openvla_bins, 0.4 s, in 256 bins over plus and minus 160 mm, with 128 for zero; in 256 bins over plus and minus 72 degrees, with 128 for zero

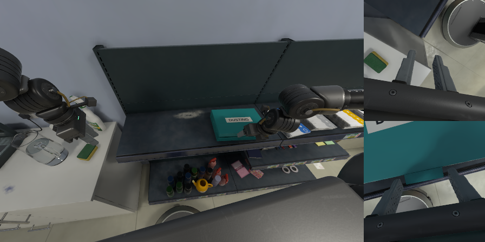R 330 68 605, -2 33 94, 100 -4 3, 76. L -334 66 461, 13 61 78, 44 67 -60, 30. Base. Head -13 49. Camera 577, 0 -66 -75

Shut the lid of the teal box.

127 110 136 128 128 128 177 128 128 128 128 128 128 70 128 128 128 128 128
